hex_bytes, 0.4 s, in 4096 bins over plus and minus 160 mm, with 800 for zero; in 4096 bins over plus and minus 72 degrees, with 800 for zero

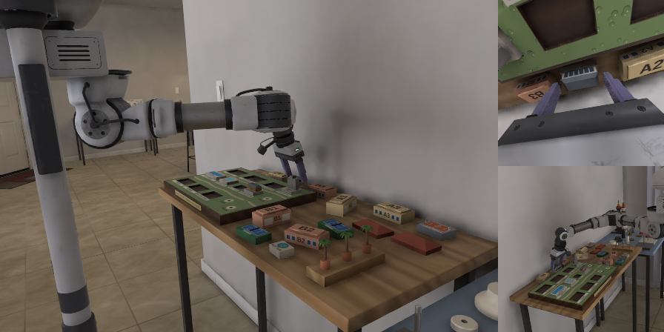R 146 309 1218, 27 95 14, -46 0 89, 81. Base. Camera 1178, -1 21 98, 100 5 0

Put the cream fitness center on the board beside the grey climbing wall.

8547FC919800800800441800800800
